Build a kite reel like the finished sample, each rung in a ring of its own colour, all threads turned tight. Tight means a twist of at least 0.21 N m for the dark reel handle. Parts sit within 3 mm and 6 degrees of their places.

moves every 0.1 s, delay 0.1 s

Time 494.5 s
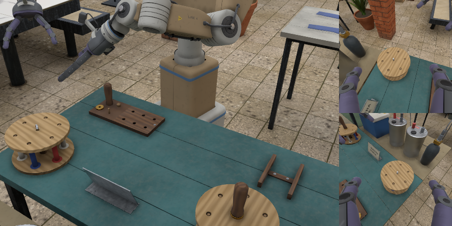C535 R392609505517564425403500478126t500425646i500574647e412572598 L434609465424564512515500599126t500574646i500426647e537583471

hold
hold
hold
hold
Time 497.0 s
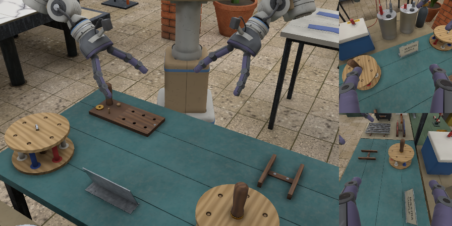C535 R479608437566564462450500413126t500425646i500574647e426571514 L538608441440564453438500579126t500574646i500426647e604582522

B499498534
B499499524
B499500513
hold
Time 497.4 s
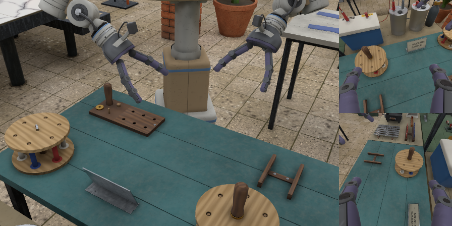C535 R492608434570564468458500409126t500425646i500574647e431571507 L550608444445564447431500572126t500574646i500426647e607582529

hold
hold
hold
hold
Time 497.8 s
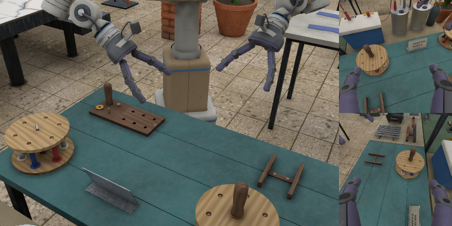C535 R492608434570564468459500409126t500425646i500574647e431571507 L550608444445565447431500572126t500574646i500426647e607582529

hold
R495504512498497504500t500511500i500489500e492500503 L506499504500499500500
R488511523496493508500t500513500i500488500e481501508 L511499506500498500500
R482516531494489511500t500511500i500489500e473499511 L514499508499497500500
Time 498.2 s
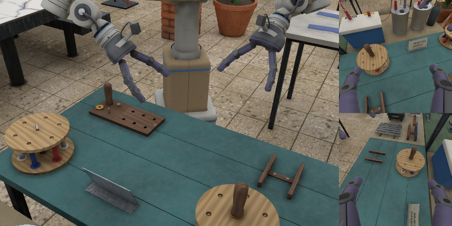C535 R490611438567567470463495407114t500435646i500565647e426572510 L552608445446565446430500571126t500574646i500426647e609583530

R479520537493485513500t500508500i500489500e468496513 L516500509499496500500
R478522541494484514500t500506500i500489500e470496514 L518501510500495501500
R477522540494483513500t500505500i500489500e474495514 L521501510500494501500
R477523540495482513500t500505500i500489500e476494514 L523501511500494500500
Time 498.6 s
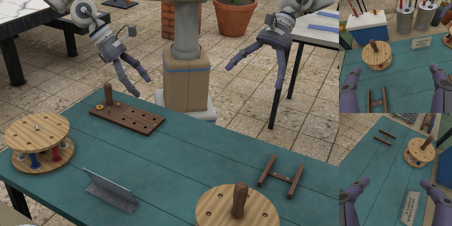C535 R480621455559577477488480403092t500444646i500552647e412571517 L560609449449564442425500566126t500574646i500426647e613587535

R478523539495483513500t500507500i500489496e481496513 L524501511500495500500
R478524540496482513500t500508500i500489492 L524502511499495500500
R479522539496482512500t500508500i500487485 L523503511499495500500
R478523539497482511500t500508496i500489487 L523504511500494501500
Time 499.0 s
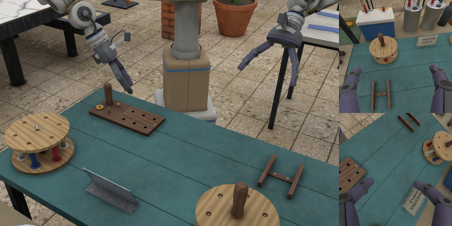C535 R470632472548586485518474405068t500452646i500537639e404570524 L570610453454563438420501560126t500574646i500426647e619590542

R478524538497482511500t500508493i500496493 L523503511500494501500
R479525538497481510500t500508491i500497497 L523503510499494500500
R479525539498481510500t500511488i500497499 L523503510499495500500
R478525538498481509500t500511496i500495498 L523504511500495500500
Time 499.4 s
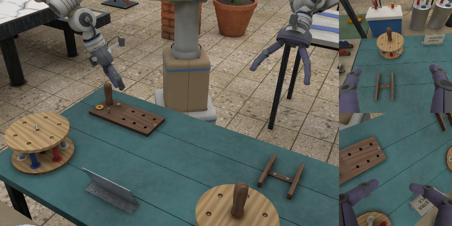C535 R460643489537592493547475416050t500464636i500530631e398570531 L580612457459563433415501553126t500574646i500426647e623592550

R478525538499480509500t500498501i500498500 L523505511500494501500
R478526538499480508500t500498498 L522505511499494501500
R479527538499480508500t500500494 L522505511499495500500
R479527537500480507500t500504494 L521505510500495500500
